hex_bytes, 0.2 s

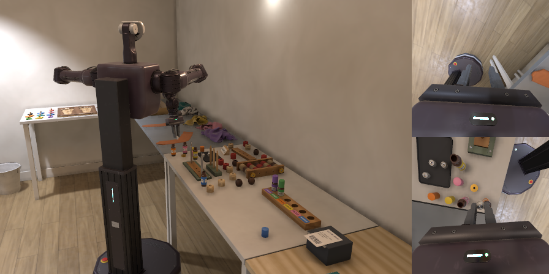R -189 671 2170, 12 98 -17, -81 0 -59, 17. L -627 620 2261, 0 100 0, 70 0 71, 40. Base. Camera 809, 0 30 95, 100 0 0

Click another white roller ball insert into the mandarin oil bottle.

7348AE8778B18544F6FFF800800800800800800A39800800800
